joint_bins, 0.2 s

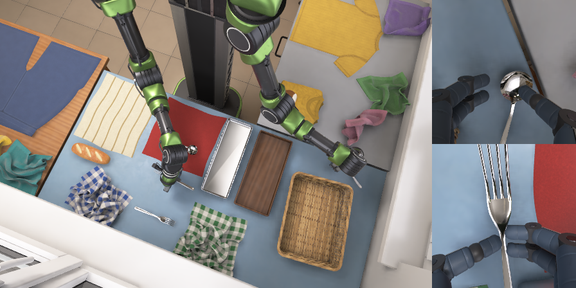R joints -41 16 82 -30 -70 -130, 520 94 35, 1 0 -100, -99 10 -1, 3, tips 0 -11 129, 12 9 130, -12 9 130. L joints 72 23 72 -39 -86 -103, 182 758 33, 0 0 -100, -86 51 0, 36, tips 0 27 146, 12 -26 147, -12 -26 147. Torso joints 626. Base. Camera 583 305 1268, -22 -8 -97, -36 93 1

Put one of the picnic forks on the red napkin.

128 128 128 128 128 128 1 128 128 128 128 128 128 128 128 128 128 127 128 129 130 125 73 128 128 128 128 128 128 128 128 128 128 128 128 128
